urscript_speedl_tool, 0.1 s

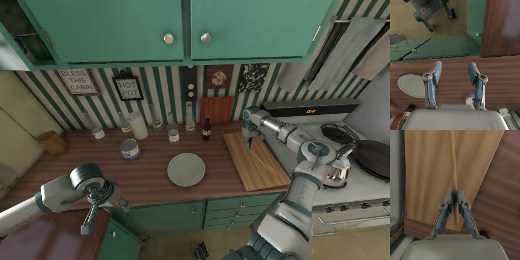R 322 620 552, 14 98 -14, -89 7 -45, 11. L -294 572 191, 0 100 0, -100 0 4, 59. Base. Camera 749, 0 67 74, 100 0 0

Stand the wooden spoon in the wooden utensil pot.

speedl(in_tool([0.209, 0.048, -0.104, 0.01, -0.70, 1.00]), a=5) # right
rq_move(255) # right
speedl(in_tool([0.000, 0.000, 0.000, 0.00, 0.00, 0.00]), a=5) # left
rq_move(98) # left
set_base([0.000, 0.000, 0.00])
